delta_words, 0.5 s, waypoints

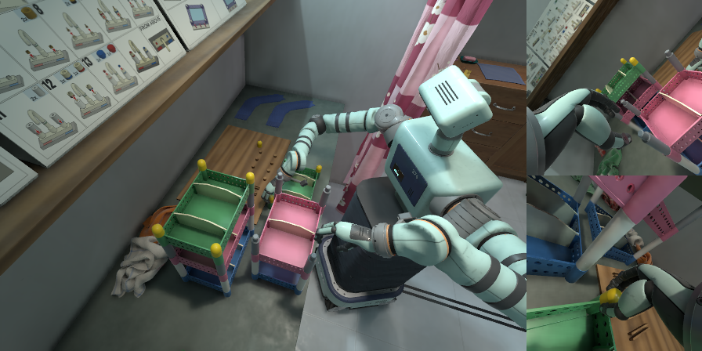R 61 870 616, -3 100 -3, -89 -4 -45, 20, tips 13 23 105, 21 55 105, 6 57 105. L 175 547 263, -28 96 8, 90 29 -34, 38, tips 12 -14 104, 20 -65 105, 6 -65 105. Base. Camera 935, 2 76 65, 100 -3 0

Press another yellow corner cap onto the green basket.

R left 4 up 32 away 25 cw 1 open 18t500490500i499509501m500508500 L right 0 open 1t500500500i500500500m500500500 B500500500
